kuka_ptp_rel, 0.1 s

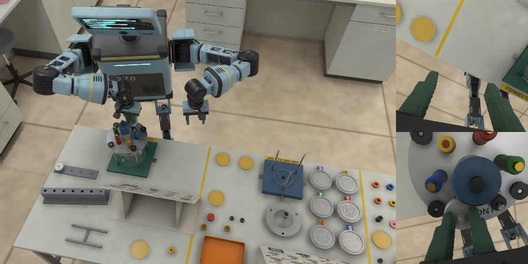R joints 131 16 -107 122 107 -70 114, 312 -25 275, 0 -1 -100, -26 -97 0, 20. L joints 125 61 -96 120 -75 95 -120, 387 280 339, 0 0 -100, 1 -100 0, 60. Torso joints 486. Base. Camera 1319 226 1539, -59 4 -81, 7 100 0

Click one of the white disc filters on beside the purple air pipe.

R: PTP_REL {A1 0.96, A2 1.07, A3 1.75, A4 -0.09, A5 1.98, A6 -1.13, A7 -0.98}
R: GRIP(19.5)
L: PTP_REL {A1 0.03, A2 -0.01, A3 0.02, A4 0.09, A5 0.02, A6 0.01, A7 0.09}
